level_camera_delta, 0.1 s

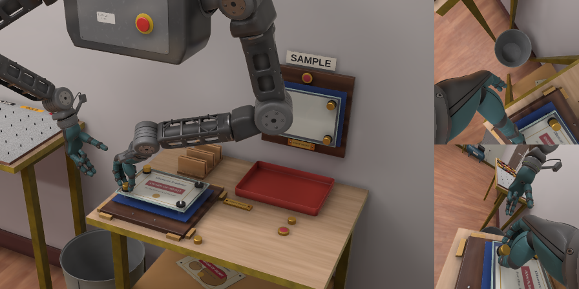R -258 950 1511, 0 100 0, -63 0 77, 28, tips 15 26 125, 24 69 125, 6 68 125, -10 40 66. L -361 931 1619, 79 50 -37, 45 -87 -21, 96, tips 15 12 123, 24 -106 124, 6 -106 125, -10 -41 66. Base. Camera 1025, 1 47 88, 100 -1 0

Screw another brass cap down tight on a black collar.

R500500500499467501484t500506499i500490500m500493500r500500500 L500500500500500500500t500500500i500500501m500500500r500500500 B500500500
